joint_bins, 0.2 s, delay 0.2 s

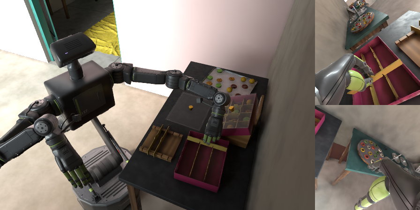R joints 99 63 -63 123 -100 98 -124, 424 -250 238, 0 0 -100, 100 0 0, 96, tips 15 -12 123, 21 106 124, 4 106 125, -13 107 122, -28 104 102. L joints 86 41 -73 41 115 -80 -66, 618 320 93, 1 -8 -100, -43 90 -7, 0, tips 15 -39 124, 24 -53 125, 6 -53 125, -11 -42 56, -22 -42 51. Torso joints 326. Base. Camera 998 -361 1053, -53 49 -69, 69 73 -2

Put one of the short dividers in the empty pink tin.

128 128 128 128 128 128 128 255 128 128 128 128 128 128 128 128 128 128 128 128 128 128 128 123 134 129 141 126 137 130 0 128 128 128 128 128 128 128 128 128 128 128 128 128 128 128 128 128 128 128
